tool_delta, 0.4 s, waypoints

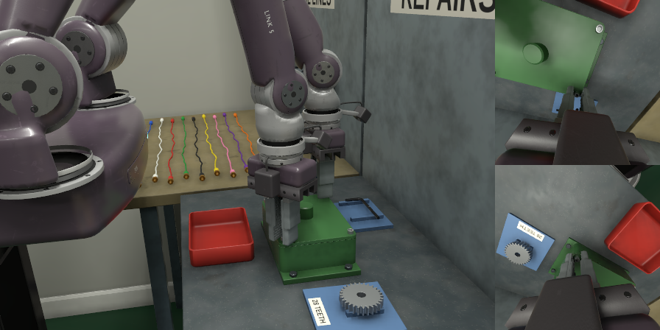R 36 352 649, -1 100 0, -77 0 64, 16. L 121 353 814, 0 100 -1, -24 1 97, 16. Base. Camera 428, -2 34 94, 100 6 0

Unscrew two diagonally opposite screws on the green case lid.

R501500500500500422484 L500500500500500423484 B500500500
